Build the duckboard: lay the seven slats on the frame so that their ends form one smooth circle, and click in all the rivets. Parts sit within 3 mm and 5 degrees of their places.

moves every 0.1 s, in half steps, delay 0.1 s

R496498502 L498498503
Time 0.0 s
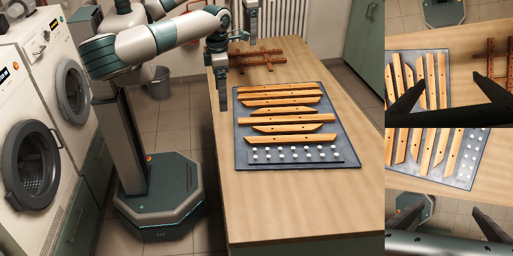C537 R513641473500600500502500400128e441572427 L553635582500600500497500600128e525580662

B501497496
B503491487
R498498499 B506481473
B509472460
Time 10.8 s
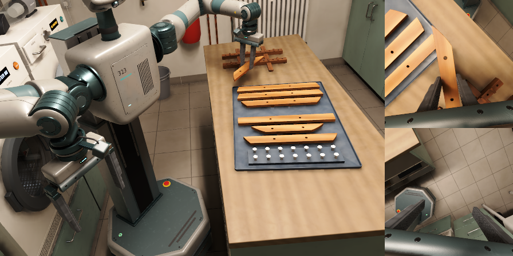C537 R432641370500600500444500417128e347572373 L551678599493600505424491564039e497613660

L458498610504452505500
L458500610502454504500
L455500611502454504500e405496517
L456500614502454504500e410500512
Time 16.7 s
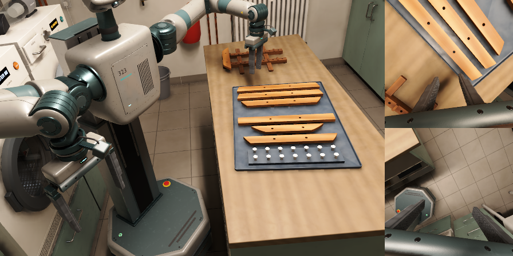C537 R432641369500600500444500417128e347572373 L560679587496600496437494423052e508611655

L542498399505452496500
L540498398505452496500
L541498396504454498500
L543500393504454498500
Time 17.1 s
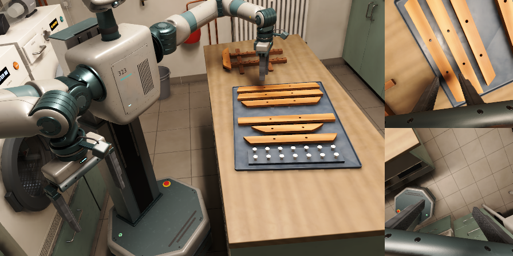C537 R432641369500600500444500417128e347572373 L567679568499600498463497407052e525613645

Re503498499 L545506385504458498500e602514403
L547516383503464499500
L547526383503474499500
L538536404501484498500
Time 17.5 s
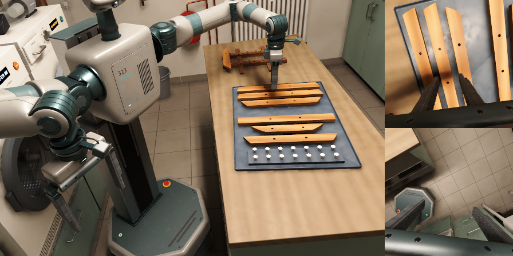C537 R432641369500600500444500417128e347572373 L575680549499600500486500401052e541616630

L525544433
L512538465
L504524486
hold
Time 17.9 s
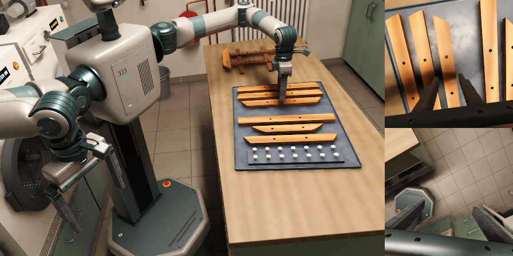C537 R432641369500600500444500417128e347572373 L579687538499600500491500400052e550619618

hold
hold
L499514502
L498530503
L498538503
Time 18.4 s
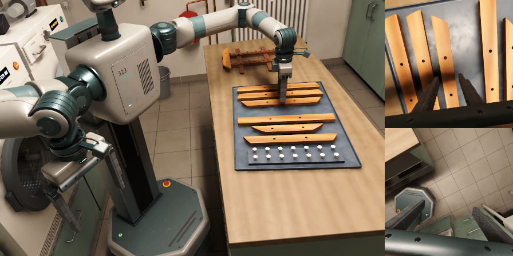C537 R432641369500600500444500417128e347572373 L580688538500600500491500400052e551620618

L498532503
L499520502
hold
hold
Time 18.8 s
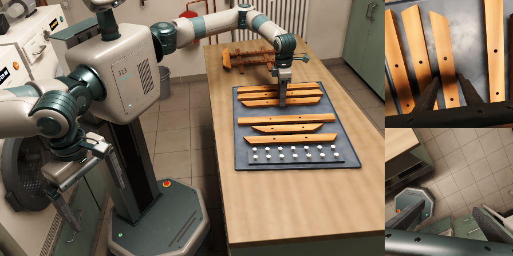C537 R432641369500600500444500417128e347572373 L580694538500600500491500400052e550622618

L497498501500498500473
hold
hold
hold
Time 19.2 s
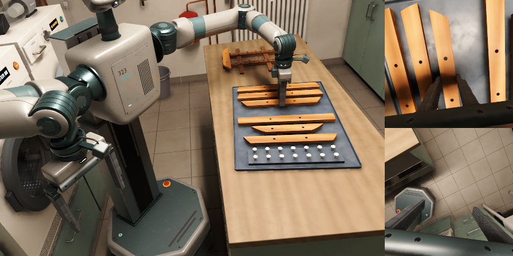C537 R432641369500600500444500417128e347572373 L579694538500600500491500400040e550622618

L499494502
L499474502
L496450507
L489424529500504500500
L482410555498508499500
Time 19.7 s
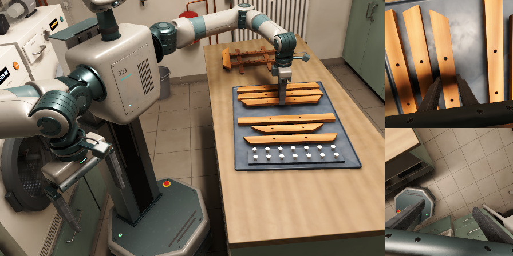C537 R432641369500600500444500417128e347572373 L579691538500600500491500400039e550621618

L471422588497518501500
L464444612497526501500
L460472618496536502500
L462486615496542502500
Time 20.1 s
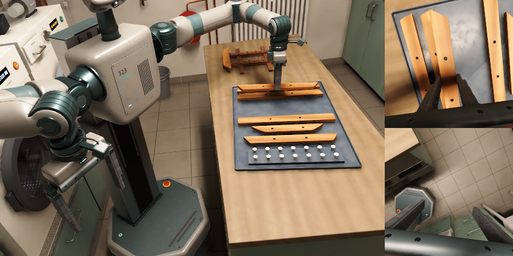C537 R432641369500600500444500417128e347572373 L577680547500600499485499401039e542617629

L466494608496546502500
L465498606496546502500
L466498604496546502500
L465498603496546502500e411490560
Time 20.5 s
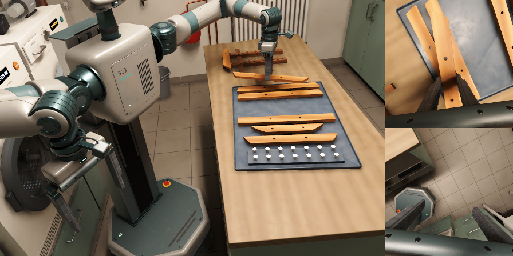C537 R432641370500600500444500417128e347572373 L571677566499600497462496407039e527614643

L465498603496548502500e411492556
L464498604498548503500e412494551
L464498604498548503500e413490545
L464498604498546503500e417492538
